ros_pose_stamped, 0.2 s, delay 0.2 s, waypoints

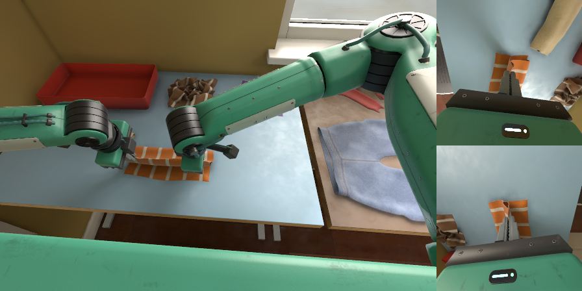R 441 85 60, 27 0 -96, -96 1 -27, 2. L 437 280 64, 26 0 -97, 97 0 26, 2. Base. Head 4 54. Camera 127 7 574, 58 4 -81, 7 -100 0
right_pose: {position: {x: 0.4405, y: 0.0846, z: 0.0604}, orientation: {x: -0.699, y: 0.703, z: -0.096, w: 0.096}}
right_gripper: {position: 0.0022}
left_pose: {position: {x: 0.4367, y: 0.2803, z: 0.0640}, orientation: {x: 0.703, y: 0.700, z: 0.093, w: 0.090}}
left_gripper: {position: 0.0022}
base: {forward: 0.0000, left: 0.0000, turn_left: 0.000}
head: {pan: 0.071, tilt: 0.942}

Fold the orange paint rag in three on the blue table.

right_pose: {position: {x: 0.4306, y: 0.0845, z: 0.0445}, orientation: {x: -0.696, y: 0.698, z: -0.122, w: 0.118}}
right_gripper: {position: 0.0031}
left_pose: {position: {x: 0.4277, y: 0.2807, z: 0.0479}, orientation: {x: 0.699, y: 0.697, z: 0.113, w: 0.114}}
left_gripper: {position: 0.0030}
base: {forward: -0.0002, left: -0.0001, turn_left: -0.001}
